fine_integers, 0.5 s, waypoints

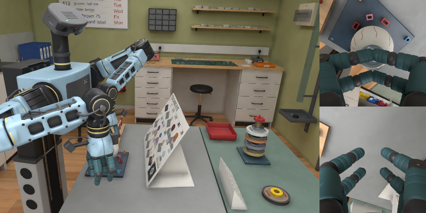R 340 -336 202, 0 0 -100, -64 77 0, 24, tips 19 -20 132, 19 20 131, -19 20 131, -19 -20 131. L 231 5 123, 1 0 -100, 73 -68 1, 0, tips 19 5 106, 19 -5 106, -19 -5 106, -19 5 106. Base. Camera 596 -903 638, -15 93 -34, 98 17 3
34005,-33631,20200,10656,-29551,-65,2366,1854,-1989,13155,1857,1997,13125,-1857,1970,13107,-1857,-1981,13100,23085,531,12284,28765,12528,80,0,1860,463,10630,1857,-489,10628,-1857,-464,10628,-1857,480,10634,0,0,0

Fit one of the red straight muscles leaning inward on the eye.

35996,-23206,20609,8330,-30279,-46,2360,1854,-1983,13158,1857,2006,13152,-1857,1959,13127,-1857,-2052,13125,27748,9374,17241,25647,18071,98,2004,1860,1781,10877,1857,-1747,10869,-1857,-1779,10869,-1857,1739,10874,-3,-8,3
